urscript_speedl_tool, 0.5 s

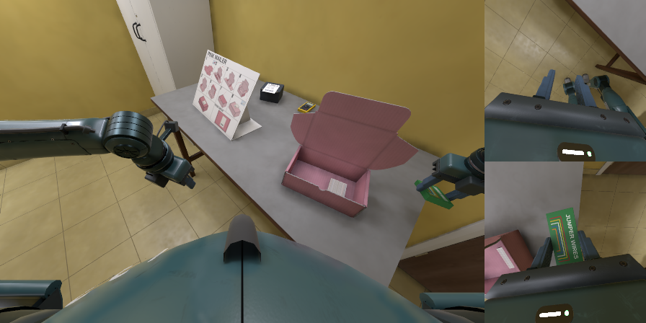R 535 389 238, 10 99 12, 83 -2 -56, 48. L -162 371 261, 11 97 24, 91 0 -41, 39. Base. Head 0 48. Camera 1341, 0 74 67, 100 0 0

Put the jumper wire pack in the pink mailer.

speedl(in_tool([-0.130, -0.185, -0.101, 0.01, -0.26, -0.07]), a=5) # right
rq_move(166) # right
speedl(in_tool([0.000, 0.000, 0.000, 0.00, 0.00, 0.00]), a=5) # left
rq_move(165) # left
set_base([0.000, 0.000, 0.000])
set_head([0.00, 0.00])
